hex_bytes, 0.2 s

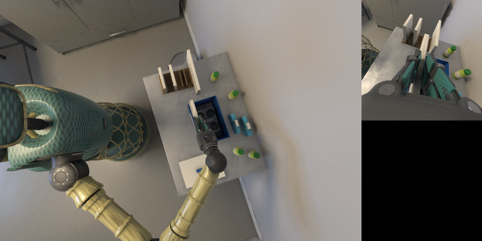R 79 923 70, -25 61 76, 95 1 30, 15. Base. Camera 1154, -1 100 8, 100 1 0

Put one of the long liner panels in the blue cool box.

7D480182C800800800FF5800800800
